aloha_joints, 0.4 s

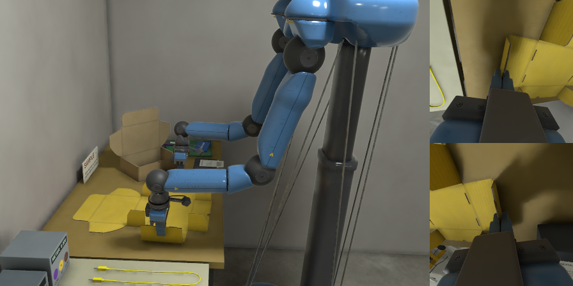R joints 11 10 77 14 -90 -11, 485 -237 50, 0 25 -97, 0 -97 -25, 6. L joints 4 9 79 14 -89 -5, 486 192 54, 0 -24 -97, 0 -97 24, 6. Torso joints 789. Base. Camera 264 1312 798, 4 -94 -34, -100 -6 4
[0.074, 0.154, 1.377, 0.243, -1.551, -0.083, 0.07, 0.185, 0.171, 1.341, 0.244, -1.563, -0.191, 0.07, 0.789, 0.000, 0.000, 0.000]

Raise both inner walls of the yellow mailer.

[0.069, 0.144, 1.427, 0.242, -1.590, -0.067, 0.02, 0.178, 0.164, 1.391, 0.236, -1.602, -0.179, 0.00, 0.788, 0.000, 0.000, 0.000]
